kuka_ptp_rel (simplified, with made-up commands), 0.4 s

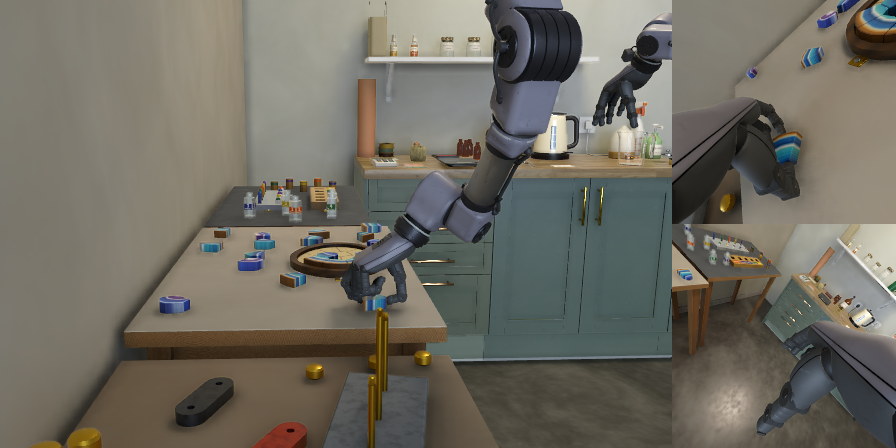R joints -32 43 136 16 -63 34, 344 -357 303, 0 0 -100, 100 0 0, 96, tips 15 -12 123, 26 105 124, 5 106 125, -16 106 122, -40 102 103. L joints -43 0 80 -60 -41 119, 85 348 5, 0 0 -100, -34 -94 0, 23, tips 15 -20 109, 23 -72 110, 5 -44 74, -11 -40 66, -27 -37 59. Torso joints 742. Base. Camera -933 742 375, 93 -30 -20, -30 -95 0

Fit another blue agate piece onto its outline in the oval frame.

L: PTP_REL {A1 -1.32, A2 -0.18, A3 3.09, A4 1.44, A5 -0.78, A6 -2.41}
L: GRIP(7.1)
L: SET_thumb({thumb_x 0.3, thumb_y -7.0, thumb_z -2.0})
L: SET_index({index_x -1.1, index_y 6.6, index_z -2.2})
L: SET_middle({middle_x 0.0, middle_y -0.1, middle_z -4.1})
L: SET_ring({ring_x 0.2, ring_y -0.5, ring_z -4.6})
L: SET_little({little_x 0.1, little_y 0.0, little_z -2.4})
